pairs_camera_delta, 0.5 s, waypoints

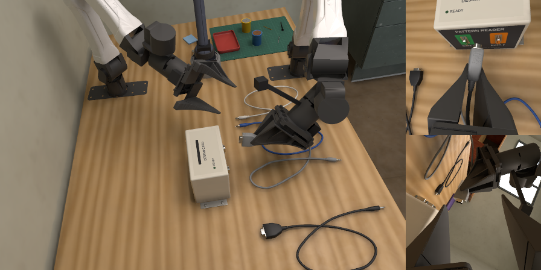R 51 -91 807, 76 59 -26, 46 -78 -42, 75. L 119 9 757, -59 69 42, 2 -50 86, 14. Camera 709, -10 -65 -76

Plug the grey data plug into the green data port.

R: position x=+34 y=+31 z=+48 rotation rx=+6.1 ry=+11.6 rz=+15.2 | L: position x=+0 y=+50 z=+22 rotation rx=+14.3 ry=+0.0 rz=-9.8 grip=-10
